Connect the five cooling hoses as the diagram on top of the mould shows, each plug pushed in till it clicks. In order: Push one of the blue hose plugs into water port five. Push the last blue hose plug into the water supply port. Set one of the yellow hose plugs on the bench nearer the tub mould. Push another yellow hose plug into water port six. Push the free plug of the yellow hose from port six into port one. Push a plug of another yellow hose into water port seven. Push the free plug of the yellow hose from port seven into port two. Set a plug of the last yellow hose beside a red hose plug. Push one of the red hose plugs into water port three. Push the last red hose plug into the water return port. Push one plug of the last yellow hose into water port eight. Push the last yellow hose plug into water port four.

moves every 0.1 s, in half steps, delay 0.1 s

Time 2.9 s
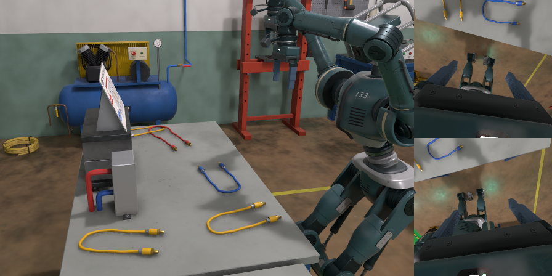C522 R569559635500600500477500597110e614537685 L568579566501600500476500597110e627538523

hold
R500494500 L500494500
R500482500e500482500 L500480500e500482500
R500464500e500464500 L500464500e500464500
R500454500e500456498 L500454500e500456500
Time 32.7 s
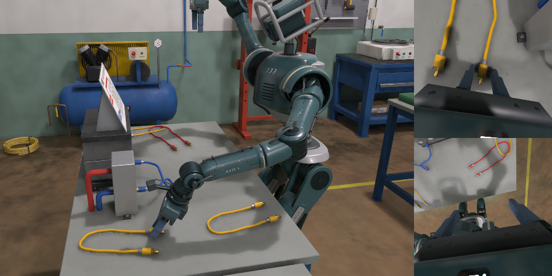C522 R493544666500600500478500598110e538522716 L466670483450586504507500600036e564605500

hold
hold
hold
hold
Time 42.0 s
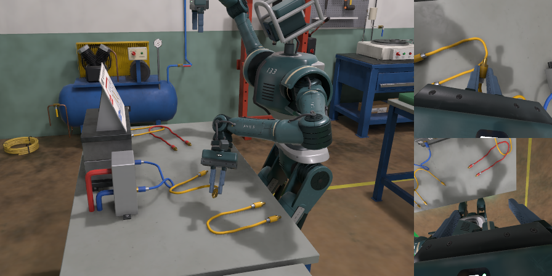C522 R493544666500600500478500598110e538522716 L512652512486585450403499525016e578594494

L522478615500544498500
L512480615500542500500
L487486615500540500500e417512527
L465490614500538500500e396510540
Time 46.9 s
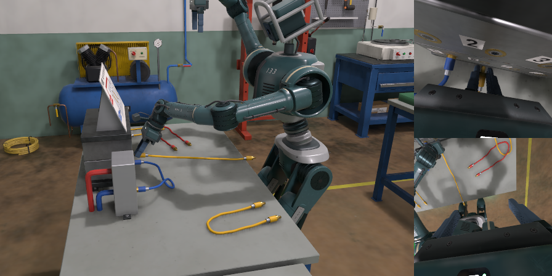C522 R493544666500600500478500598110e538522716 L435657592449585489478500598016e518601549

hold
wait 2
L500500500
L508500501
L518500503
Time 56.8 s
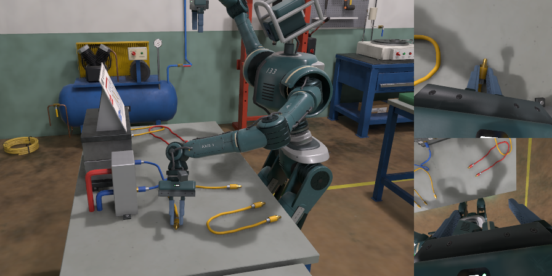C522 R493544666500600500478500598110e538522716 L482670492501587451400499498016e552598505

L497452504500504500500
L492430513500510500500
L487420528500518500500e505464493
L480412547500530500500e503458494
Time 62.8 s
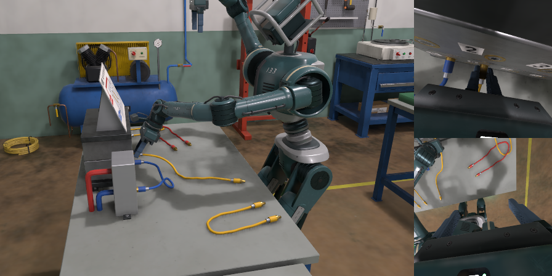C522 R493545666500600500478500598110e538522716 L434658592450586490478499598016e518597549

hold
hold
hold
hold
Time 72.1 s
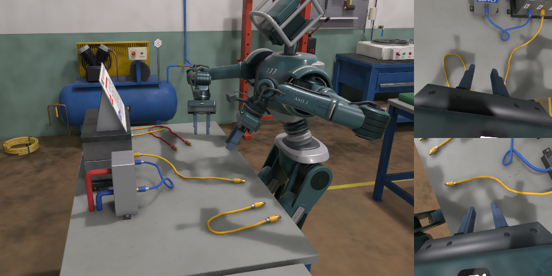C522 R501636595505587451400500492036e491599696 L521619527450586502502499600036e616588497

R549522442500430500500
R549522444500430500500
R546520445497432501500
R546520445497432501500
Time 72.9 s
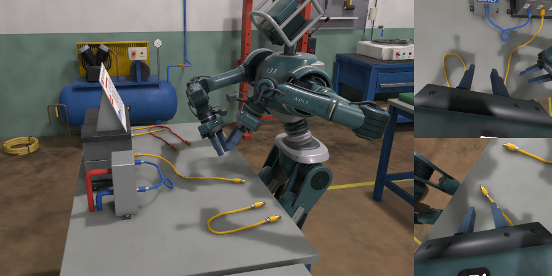C522 R522645571545587479457501410036e494604657 L521619526450586502502499600036e616587496

R527528467497456501500
R514534481499476502500
R504538493500492500500
R500524500
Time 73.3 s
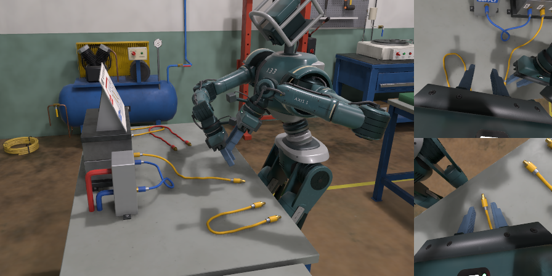C522 R528651564549587495488500401036e502605642 L521619526450586502502499600036e616587497

R500510500
hold
hold
R509516499
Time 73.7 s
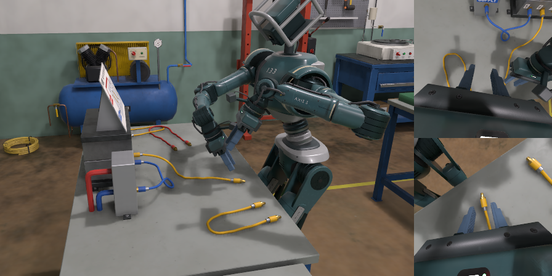C522 R528655563549587495489500401036e503607642 L521619527450586502502499600036e616587497

R519536500
R523550499499500497500
R521556498499500496500
R515548498
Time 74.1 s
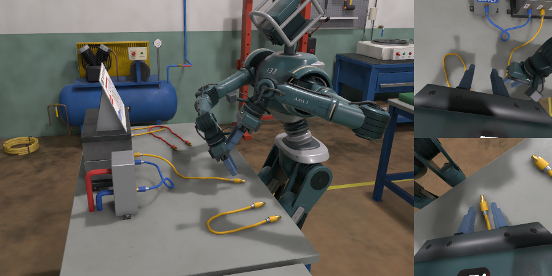C522 R532661563550587494489500401036e504611642 L521619526450586502502499600036e616588497

R506534500e506512500
R500516500e501500498
R500504500
hold
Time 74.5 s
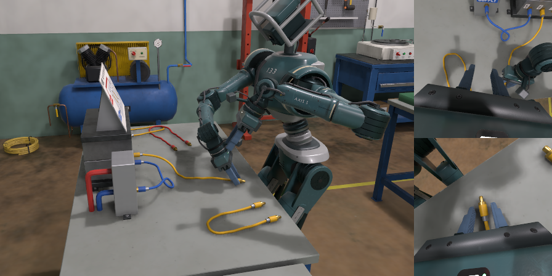C522 R534669563551586495489500401036e506614641 L521619527450586502502499600036e616588497

R500500500500500500473
hold
hold
hold
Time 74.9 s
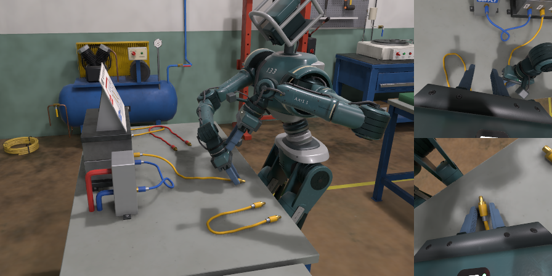C522 R534669563551586494489500401024e506614641 L521619527450586502502499600036e616587497

hold
hold
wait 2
R498478499500502500500
R494456500500508500500
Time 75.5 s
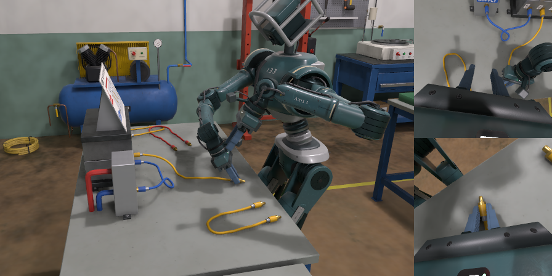C522 R534669563551586494489500401016e506614641 L521619527450586502502499600036e616587497

R480450502500522500500
R463454503500540500500
R449464503500556500500
R444474506501564498500e466488561
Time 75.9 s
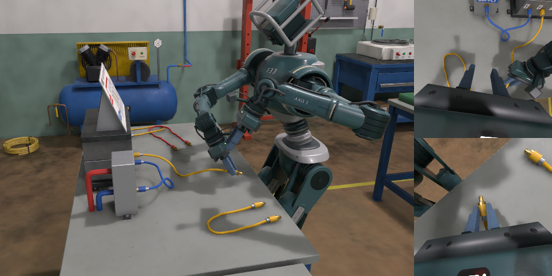C522 R529659563549586486472500404016e501611646 L521619526450586502503499600036e616588497

R443478507501566498500
R447478509500566500500
R455478511500568500500
R462478513500568500500
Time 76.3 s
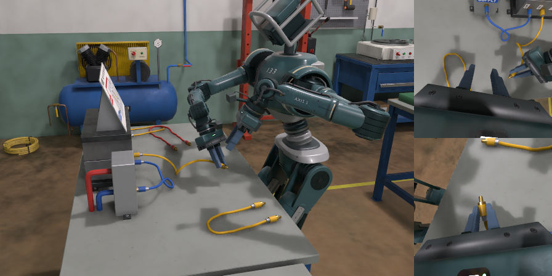C522 R517654565537586464430500429016e495609660 L521619527450586502503499600036e616588497

R464480516500568500500
R464480516501568498500
R463478518501568498500
R465478518500568500500
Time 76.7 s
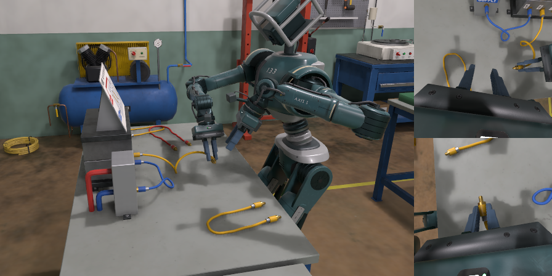C522 R509650568514586451404500472016e492606670 L521619527450586502502499600036e616588497

R464480520500568500500
R464480520501568498500
R464478522501568498500
R461478524500568500500e498486493
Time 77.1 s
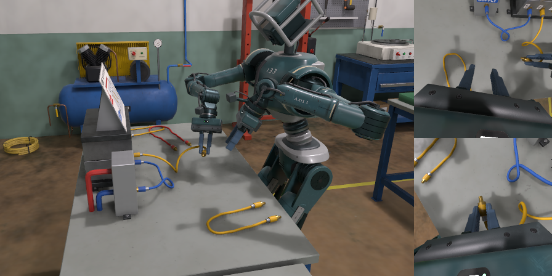C522 R501645572489586450402500522016e490603673 L521619527450586502502499600036e616588497

R451478522500570500500e498484485
R436480518500568500500e500486481
R410480512500566500500e501486477
R389480507500564500500e502482473
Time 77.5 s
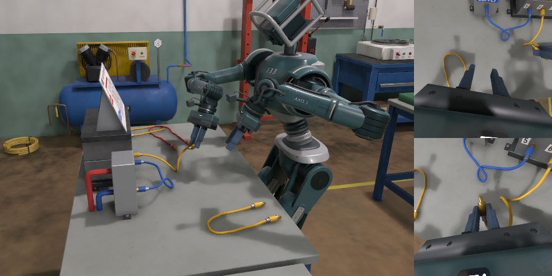C522 R490640577465586462426500567016e490600670 L521619527450586502502499600036e616588497

R381482505500560500500e504484468
R384484504500556500500e506482460
R398492500500544500500e508486461
R415502497500530500500e509492463
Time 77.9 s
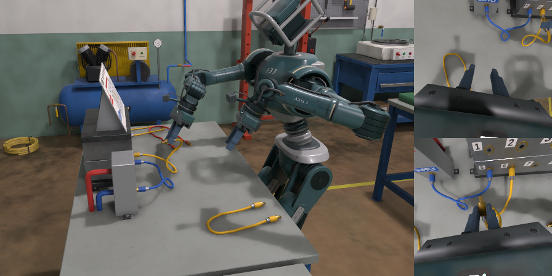C522 R465636578452586481464500593016e491597663 L521619527450586502502499600036e616588497

R437510493499516502500e508498473
R456514493
R478510495
R494504498
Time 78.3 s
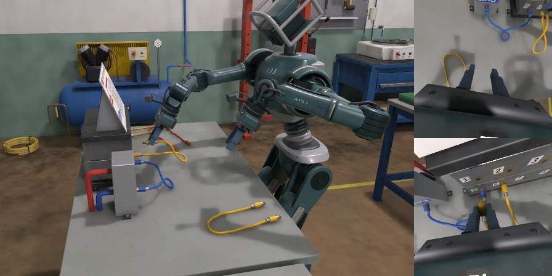C522 R450638577449585489478500598016e493596657 L521619526450586502502499600036e616588497

hold
hold
hold
R484498497
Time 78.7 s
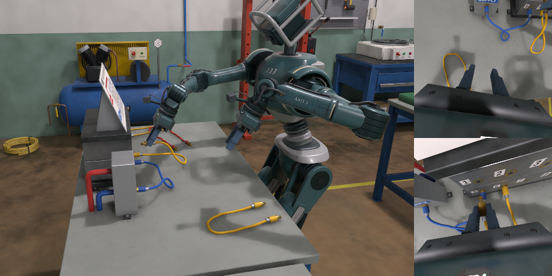C522 R450638577449585488478500597016e493596657 L521619527450586502502499600036e616588497

R470496497
R471496497499498502500
R480498498
R482500497
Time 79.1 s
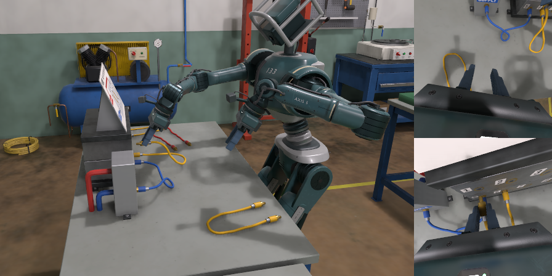C522 R445638576449585488477500597016e493595655 L521619526450586502502499600036e616588497

R485500495
R487500496
R486500498
R486500498
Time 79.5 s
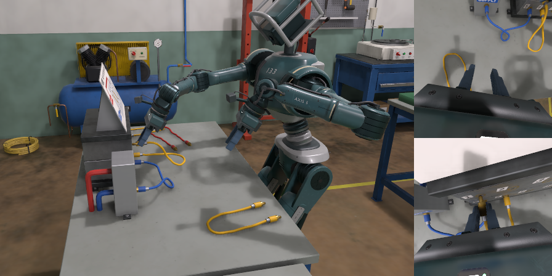C522 R441638575448585488477500597016e494595653 L521619526450586502502499600036e616588497

R485500495
hold
hold
hold
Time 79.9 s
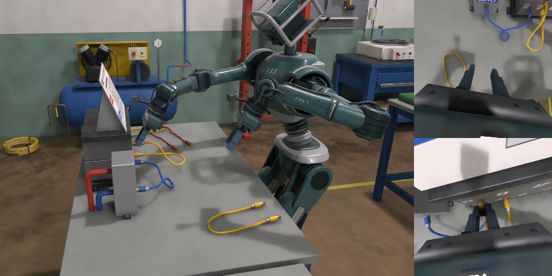C522 R440637575449585488477500597016e495595652 L521619527450586502503499600036e616588497

hold
R487502496
R479502493
R475502492
R469502492
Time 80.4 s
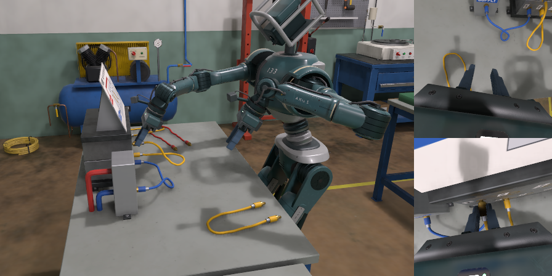C522 R439637575450586489477499597016e495595650 L521619527449586502502499600036e616588497

R467502492
R473502494
R471502493
R473502494
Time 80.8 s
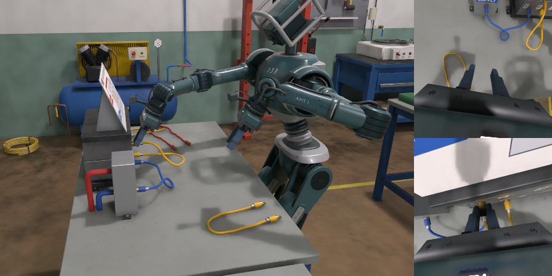C522 R438637575451586489477499597016e496594648 L522619527449586502502499600036e616588497

R483502495
R492502498
R500500500
R506500500
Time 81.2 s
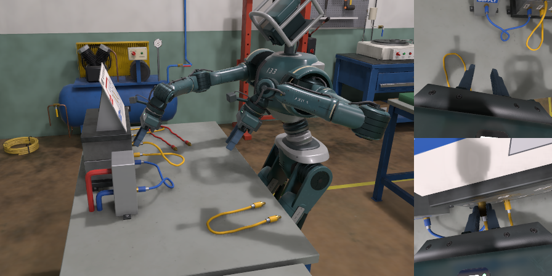C522 R438637575449585488477500597016e495595650 L521619527450586502502499600036e616588496

R508500500
hold
hold
R503500499501500498520 L505504497500510500500
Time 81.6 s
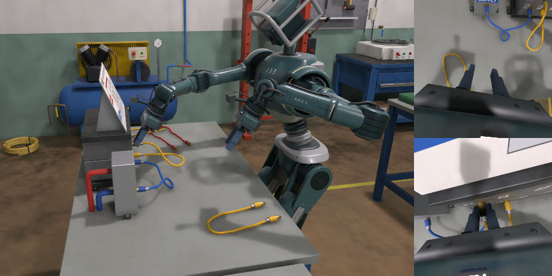C522 R438638575448584488477500597016e495595652 L520619526450586502502499600036e616588496

R501500498 L510508495498524499500
L514510490500536500500
R504498501 L516514488500546500500
R515482505e493486515 L521516486500556500500
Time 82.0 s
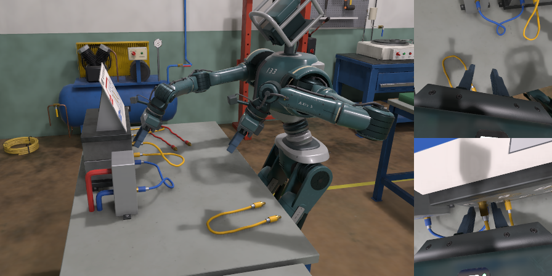C522 R438637575449585488477500597036e495595651 L523621525451586512523499597036e620588498

R527464513 L524516484498562499500
R535450530 L526518483498566499500
R536442547500498500500 L526520483498566499500
R534442571500496500500 L527518481499566502500
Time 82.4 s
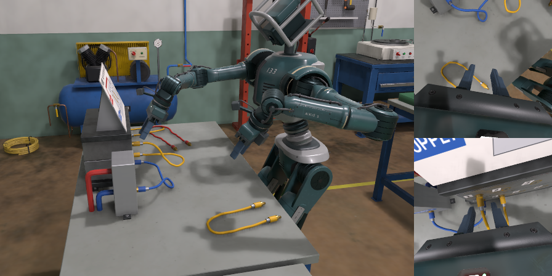C522 R445629579448585488477500597036e493592657 L528625521462587533564499577036e623589499

R535446590501494498500 L529516482499568502500
R535454603501494498500e486488607 L529518480498568499500
R535464609501494498500e494490613 L530520478498566499500
R536478612501494498500e503496618 L530520478498566499500
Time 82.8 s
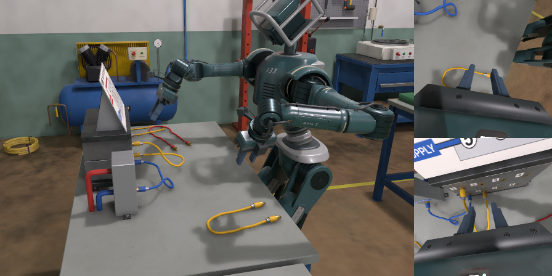C522 R452618599449585485472500596036e488589677 L534629517482586547593500536036e620588498

R538490614501492498500 L530518478498566499500
R537498616503492499500 L529516475498566499500
R537500616503494499500 L529516473497566501500
R538502614501494498500 L529520473497566501500
